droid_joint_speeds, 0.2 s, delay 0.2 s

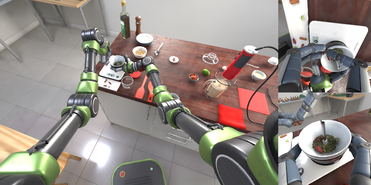R joints -6 36 56 73 -77 19, 788 36 59, 71 61 -35, 65 -76 0, 99, tips 0 -57 145, 12 59 146, -12 58 146. L joints -8 48 66 12 -76 162, 774 103 102, -1 0 -100, 89 -45 -1, 7, tips 0 13 128, 12 -6 130, -12 -16 131. Torso joints 633. Base. Head -9 56. Camera 107 -10 696, 55 -8 -83, -15 -99 0

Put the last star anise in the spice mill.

[0.00, 0.00, 0.00, 0.00, 0.00, 0.00, 0.33, 0.000, 0.000, 0.000, 0.000, 0.000, 0.000, 0.000, 0.000, 0.000, 0.00, 0.01, -0.02, 0.00, 0.01, 0.00, 1.00, 0.000, 0.000, 0.000, 0.000, 0.000, 0.000, 0.000, 0.000, 0.000, 0.000, 0.000, 0.000, 0.00, 0.00, 0.00]
